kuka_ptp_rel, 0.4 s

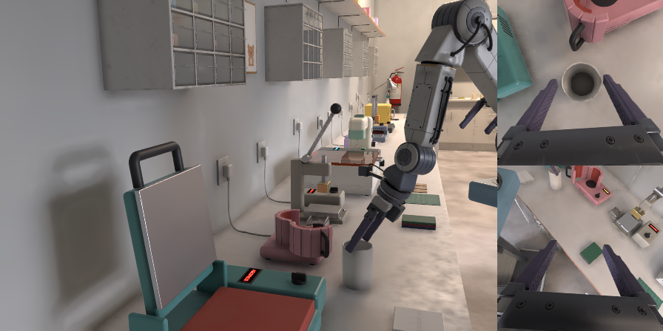R joints 3 3 129 57 62 50, 587 -22 333, 6 74 -68, 100 0 9, 80. L joints 81 32 136 104 25 23, 433 538 111, 44 23 -87, 45 -89 0, 80. Torso joints 822. Camera -390 1199 501, 89 -41 -19, -42 -91 -2

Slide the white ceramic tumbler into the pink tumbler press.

L: PTP_REL {A1 -0.32, A2 1.91, A3 -0.32, A4 3.64, A5 0.41, A6 -3.67}
L: GRIP(80.0)
